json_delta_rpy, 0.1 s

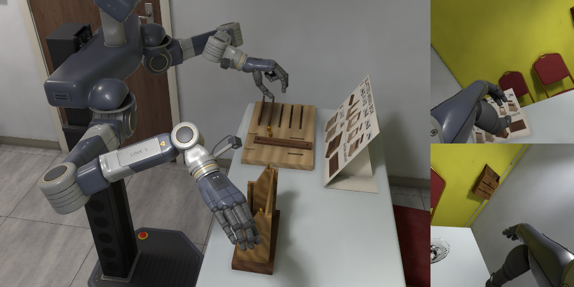R 473 -540 376, 27 -32 -91, 58 -70 42, 96, tips 15 -12 123, 21 106 124, 4 106 125, -13 107 122, -28 104 102. L 524 52 402, 49 -16 -86, -87 -13 -47, 28, tips 15 -25 124, 24 -69 125, 6 -68 125, -10 -40 66, -21 -40 60. Base. Camera 548 -1198 1084, -15 80 -58, 99 16 -3

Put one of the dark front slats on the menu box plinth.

{"left": {"position": {"x": -0.3, "y": 23.2, "z": -1.1}, "rotation": {"roll": -0.5, "pitch": -0.6, "yaw": -0.2}}}
